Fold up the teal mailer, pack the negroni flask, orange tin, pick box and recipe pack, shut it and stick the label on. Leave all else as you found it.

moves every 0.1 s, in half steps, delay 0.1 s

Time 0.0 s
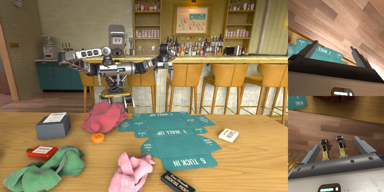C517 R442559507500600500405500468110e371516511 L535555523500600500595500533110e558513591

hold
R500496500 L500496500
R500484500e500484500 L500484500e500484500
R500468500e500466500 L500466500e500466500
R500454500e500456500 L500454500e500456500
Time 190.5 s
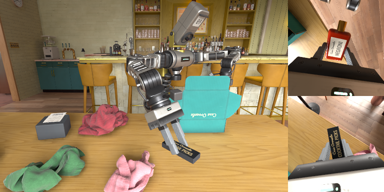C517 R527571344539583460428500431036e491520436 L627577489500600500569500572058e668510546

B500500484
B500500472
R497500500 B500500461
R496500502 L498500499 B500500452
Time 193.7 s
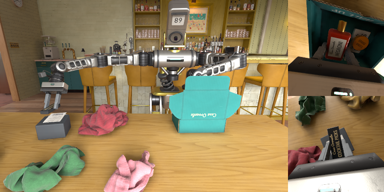C517 R388571425499583444400500502036e428520515 L563592439500600500600500503058e627519465

L500560500
L500544500
L500524500
hold
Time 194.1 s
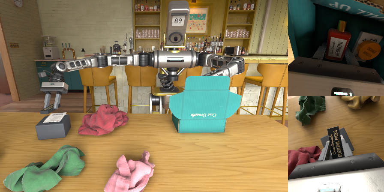C517 R388571425499583444400500502036e428520515 L563602439500600500600500503058e626524465

hold
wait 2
L500500500500500500512
hold
hold
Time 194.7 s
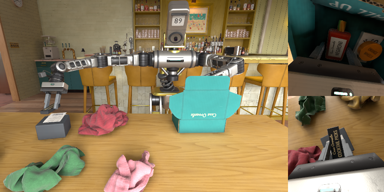C517 R388571425499583444400500502036e428520515 L563602439500600500600500503070e626524465

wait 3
R534500503 L500486500
R573502509 L500468500
R603502512 L500454502
R623502515500498500500 L500448502
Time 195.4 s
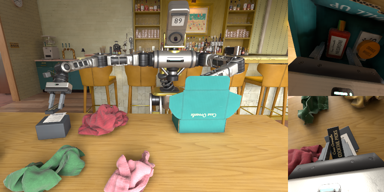C517 R398571426498583444400500503036e426520525 L563598439500600500600500503070e627522465

R633504514 L500444498
R635504514500498498500 L502440500e506466502
R635504514 L502440500e508462503
R634504516500498498500 L504444502
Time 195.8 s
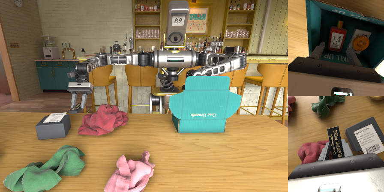C517 R423572428498583444400499502036e425519531 L563587439500600500600500503070e628517465

R633504514 L519454511500500500500
R633502514500498498500 L538462519
R635504514 L552476528
R633504514502498500500 L559490532
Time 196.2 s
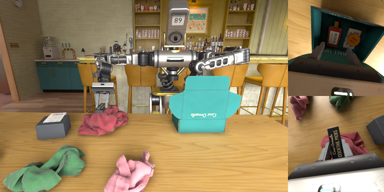C517 R452573432499583444400500501036e425519529 L567576441500600500600500503070e634511467

R631504514e513500431 L563496533500502500500
R631504514e520498420 L565496533
R631502514500498498500e533502409 L563494533
R631504514e543510403 L563494533
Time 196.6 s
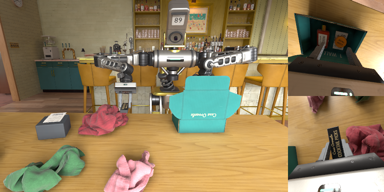C517 R484574435500583444400499499036e430520510 L582574449499600499600501502070e651510476

R631504514e558510393 L563494533502502498500
R631504514e574512390 L563496533
R631504514500498500500e588510393 L563494533500502500500
R632504516e601510400 L563494533
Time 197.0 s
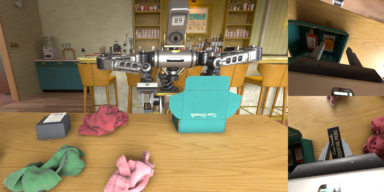C517 R512575438501583444400500499036e446522486 L595573456500600500600500501070e663510486

R632502516e616510409 L563494533
R633504514500498498500e623514423 L561494532
R633504514e626512436 L556496530502502500500
R627502515 L550496528
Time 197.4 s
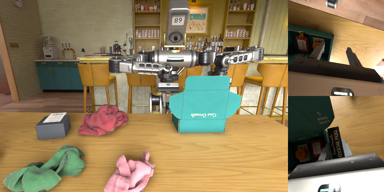C517 R541575441501583444400500498036e472525469 L609572463500600499600500500070e674511499

R607502514500498500500 L540496521
R583502512 L529496516
R544500505 L517498509500500498500
R514500501
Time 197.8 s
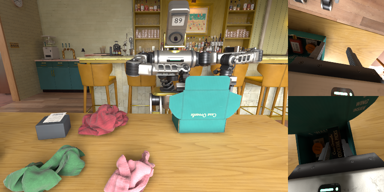C517 R561576444501583445400500497036e488527465 L616571467499600500600501500070e678512506

hold
R500500500
hold
hold
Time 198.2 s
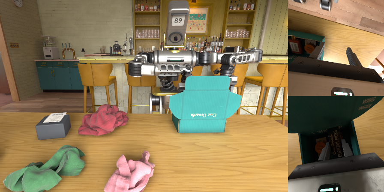C517 R563576444502583444400500497036e490527465 L617571468500600500600500500070e678512507

R499524490
R499550484498502500500
R497568488e504532506
R500568496e506528506
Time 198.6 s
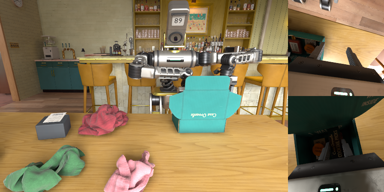C517 R562585442501583444400500498036e490532465 L617571468500600500600500500070e678512506

R500560500500500500500
R500546502
R500524500
R500508500
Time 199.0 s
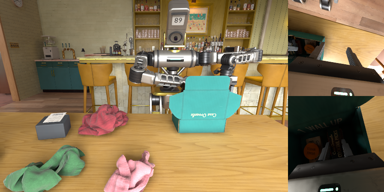C517 R562595442501583444400500498036e491536466 L617571468500600500600500500070e678512506

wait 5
R500498500
hold
hold
hold
R500500500500500500512
hold
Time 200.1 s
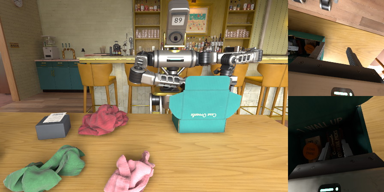C517 R562595442501583444400500498036e491536466 L617571468500600500600500500070e678512506

hold
hold
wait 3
Le502518500
Le502526500
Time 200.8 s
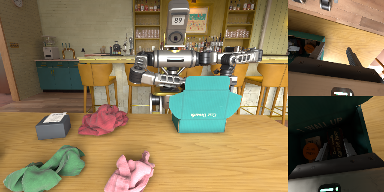C517 R562595442501583444400500498048e491536466 L617571468500600500600500500070e678513506

Le502528500
Le502530498
Re500498500 Le500532500
Le500528500
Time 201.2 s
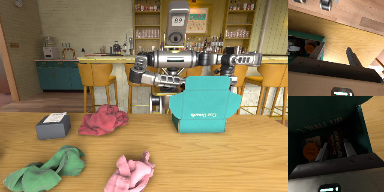C517 R562595442501583444400500498048e491537466 L617571468500600500600500500070e678518506

Le498528498
Le496534498
Le496534498
Le494534498
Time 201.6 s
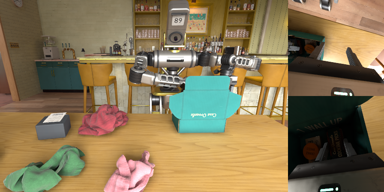C517 R562595441501583444400500498048e491536466 L617571468500600500600500500070e678525506

R500502500
Le498516500
hold
hold
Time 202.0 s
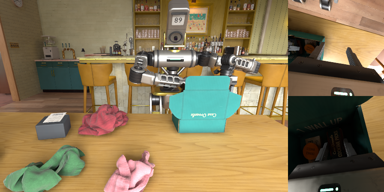C517 R562595442501583444400500498048e491536466 L617571468500600500600500500070e677530506

hold
R500468500 L503496486507488508495
R498434500 L508492469515476515487
R494414500504504496500e487456493 L509488457522468522500
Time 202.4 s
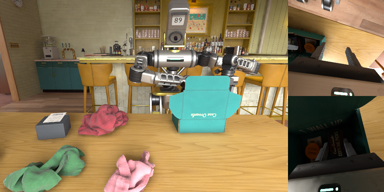C517 R563590442501583444400500498048e491535466 L617571466496600503600504506057e677531506

R484412501511510491500e474456496 L509486453526464526493
R458428503526520476500e436474509 L510484449526460526500
R434452507539530463494 L508484447526460524496
R424466508547536456500 L506486449526460524500
